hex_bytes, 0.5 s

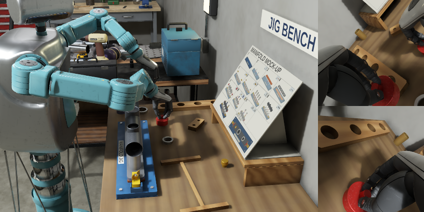R 9 672 1327, 0 100 0, 90 0 44, 7, tips 15 33 124, 21 57 125, 4 52 124. L -48 576 1483, 0 100 0, -99 0 12, 5, tips 16 -35 124, 23 -57 125, 4 -52 125. Base. Camera 713, 0 43 90, 100 1 0

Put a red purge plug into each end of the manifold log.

7DF7F24E78F9938946FFF80881C8008008008008008008008F485C78F6C7A4F640FFF800800800800800800800800800800800800
